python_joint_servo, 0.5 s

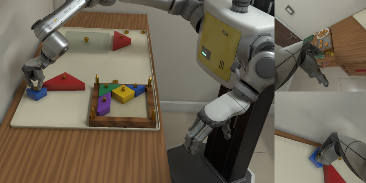R joints 97 41 -108 58 -101 66 -92, 803 -241 57, 0 0 -100, 71 -70 0, 2, tips 16 36 135, 17 61 136, 7 47 79, -11 43 71. L joints 50 121 -44 141 84 -49 53, 472 423 234, 0 0 -100, -100 0 0, 104, tips 9 10 133, 25 -112 135, 6 -113 135, -11 -113 131. Torso joints 628. Base. Camera 943 894 810, -39 -72 -57, -90 43 6
right.servo_j([1.691, 0.718, -1.877, 1.016, -1.760, 1.146, -1.604])
right.gripper.move(0.002)
right.move_thumb(0.016, 0.036, 0.135)
right.move_index(0.017, 0.061, 0.136)
right.move_middle(0.007, 0.047, 0.079)
right.move_ring(-0.011, 0.043, 0.071)
left.servo_j([0.866, 2.116, -0.770, 2.463, 1.467, -0.858, 0.925])
left.gripper.move(0.104)
left.move_thumb(0.009, 0.010, 0.133)
left.move_index(0.025, -0.112, 0.135)
left.move_middle(0.006, -0.113, 0.135)
left.move_ring(-0.011, -0.113, 0.131)
torso.move(0.628)
base.move(0.000, 0.000, 0.000)

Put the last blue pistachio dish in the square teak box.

right.servo_j([1.703, 0.727, -1.874, 1.024, -1.754, 1.156, -1.611])
right.gripper.move(0.000)
right.move_thumb(0.017, 0.051, 0.130)
right.move_index(0.019, 0.049, 0.131)
right.move_middle(0.007, 0.047, 0.074)
right.move_ring(-0.011, 0.043, 0.065)
left.servo_j([0.866, 2.117, -0.770, 2.464, 1.467, -0.857, 0.925])
